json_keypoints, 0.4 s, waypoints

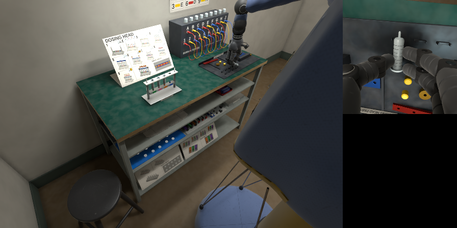R 620 -582 850, 0 -13 -99, 4 99 -13, 12, tips 0 -20 176, 15 13 178, -15 16 178. Base. Camera 25 554 1474, 54 -49 -68, -67 -74 -1
{"arm": {"points": [620.2, -566.7, 968.5, 619.3, -598.3, 851.7, 620.7, -566.5, 847.5], "thumb": [0.0, -20.3, 175.9], "index": [15.2, 12.7, 177.6], "middle": [-15.2, 15.9, 178.0]}, "base": [0.0, 0.0, 0.000]}

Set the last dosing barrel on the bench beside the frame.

{"arm": {"points": [625.9, -454.2, 1036.9, 652.8, -454.3, 919.6, 650.1, -434.5, 920.6], "thumb": [0.0, -11.8, 173.0], "index": [15.2, 7.4, 175.1], "middle": [-15.2, 8.8, 175.2]}}
